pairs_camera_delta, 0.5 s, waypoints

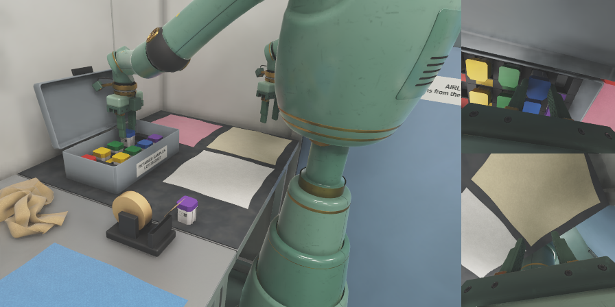R 129 -120 1054, -9 90 42, 72 -23 66, 49. L -320 -68 981, -9 90 42, 37 -36 86, 35. Base. Camera 455, 9 -90 -42

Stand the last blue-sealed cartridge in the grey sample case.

R: position x=+0 y=+0 z=+0 rotation rx=-0.1 ry=-0.1 rz=+0.1 | L: position x=-1 y=+12 z=+5 rotation rx=+0.0 ry=+0.0 rz=+0.1 grip=-6 | base forward=+0 left=+0 turn_left=+0.0
